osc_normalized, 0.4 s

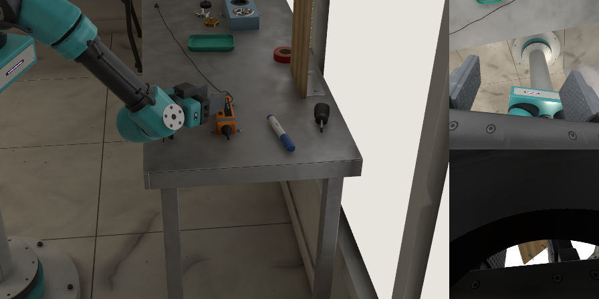R 736 -30 65, 50 86 -9, -86 50 -1, 46. L 557 242 326, 0 0 -100, 0 -100 0, 94. Camera 1136 -1295 801, -23 80 -55, 96 28 0

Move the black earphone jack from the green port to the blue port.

[-0.137, -0.227, 0.331, 0.000, 0.000, 0.000, -0.21, 0.000, 0.001, 0.000, 0.000, 0.000, 0.000, -1.00]
